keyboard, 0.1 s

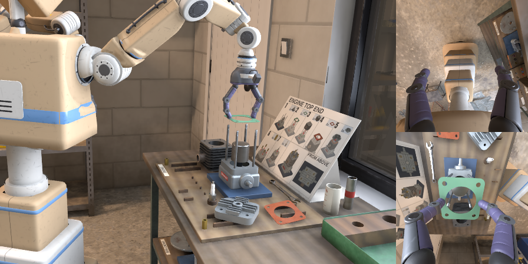R 148 267 1196, -2 100 -1, -95 -3 -31, 66, tips 0 -42 146, 0 41 146. L -439 316 1403, 0 100 0, 98 0 -19, 126, tips 0 75 146, 0 -74 147. Base. Camera 529, 1 27 96, 100 -4 0

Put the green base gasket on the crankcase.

R> d1 f2 x15 L> s1
